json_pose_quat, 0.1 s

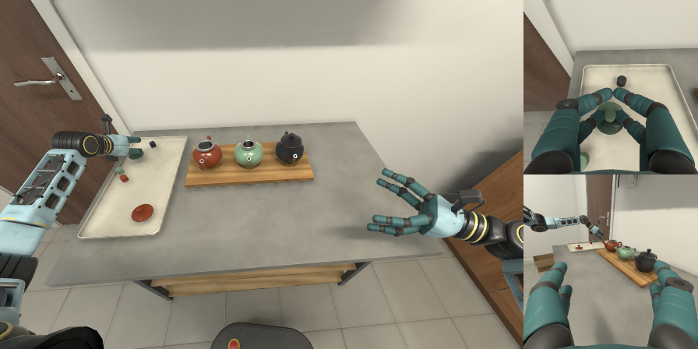R 407 -235 166, 39 92 -8, 92 -38 8, 112, tips 19 -66 131, 19 66 131, -19 66 131, -19 -66 131. L 635 517 71, 75 9 -65, 12 -99 0, 0, tips 19 11 129, 19 -5 128, -19 -16 131, -19 14 131. Base. Camera 131 8 529, 67 6 -74, 9 -100 0
{"right": {"position": [0.407, -0.235, 0.166], "rotation": [0.352, -0.597, -0.429, -0.579], "gripper": 0.112, "thumb": [0.019, -0.066, 0.131], "index": [0.019, 0.066, 0.131], "middle": [-0.019, 0.066, 0.131], "ring": [-0.019, -0.066, 0.131]}, "left": {"position": [0.635, 0.517, 0.071], "rotation": [0.025, -0.907, -0.055, -0.416], "gripper": 0.000, "thumb": [0.019, 0.011, 0.129], "index": [0.019, -0.005, 0.128], "middle": [-0.019, -0.016, 0.131], "ring": [-0.019, 0.014, 0.131]}, "base": [0.000, 0.000, 0.000]}

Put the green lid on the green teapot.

{"right": {"position": [0.407, -0.235, 0.165], "rotation": [0.352, -0.597, -0.429, -0.580]}, "left": {"position": [0.638, 0.475, 0.116], "rotation": [0.016, -0.909, -0.037, -0.416], "middle": [-0.019, -0.007, 0.128], "ring": [-0.019, 0.005, 0.128]}}
